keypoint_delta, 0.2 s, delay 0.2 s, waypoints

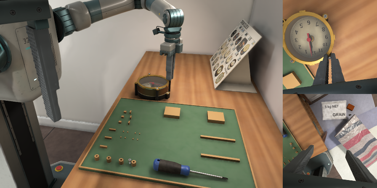R -156 161 216, 0 100 0, -74 0 -67, 92. L 128 426 945, 0 100 0, 53 0 85, 8. Base. Camera 508, 0 48 88, 100 0 0

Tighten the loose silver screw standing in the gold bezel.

R500500500 L500500500499500492502500509 B500500500
